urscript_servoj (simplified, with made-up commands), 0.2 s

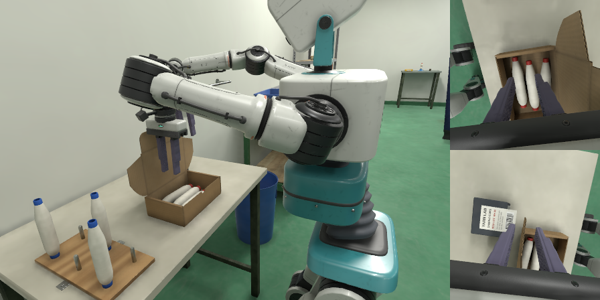R joints 115 3 -128 45 -55 90 -58, 599 -138 235, 0 -17 -99, -100 0 0, 39. L joints 110 20 -110 82 -70 81 -33, 512 90 176, 1 1 -100, 100 -1 1, 39. Torso joints 359. Base. Camera -34 701 515, 46 -83 -33, -88 -47 -4
right: servoj([2.0053, 0.0453, -2.2333, 0.7880, -0.9646, 1.5747, -1.0048])
right: rq_move(178)
left: servoj([1.9128, 0.3425, -1.9146, 1.4284, -1.2300, 1.4095, -0.5750])
left: rq_move(177)
set_torso([0.359])
set_base([0.000, 0.000, 0.0000])

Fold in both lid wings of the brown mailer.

right: servoj([2.0056, 0.0459, -2.2335, 0.7890, -0.9649, 1.5743, -1.0047])
left: servoj([1.9604, 0.3993, -1.9000, 1.3758, -1.2126, 1.4972, -0.6758])
set_base([0.000, 0.000, -0.0004])
